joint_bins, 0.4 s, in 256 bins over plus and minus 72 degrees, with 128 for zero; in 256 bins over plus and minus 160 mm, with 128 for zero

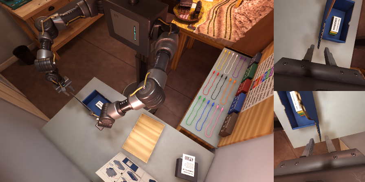R joints 90 18 -107 72 -68 10 -125, 604 -164 204, -2 12 -99, 100 0 -2, 36. L joints 94 25 -126 78 -37 24 -120, 603 178 186, -1 -39 -92, -100 0 1, 35. Torso joints 927. Base. Camera 663 536 1088, -36 -32 -88, -63 78 -3

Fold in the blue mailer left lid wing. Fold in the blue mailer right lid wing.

127 127 127 127 129 127 127 1 126 127 128 126 129 128 128 0 128 128 128 128
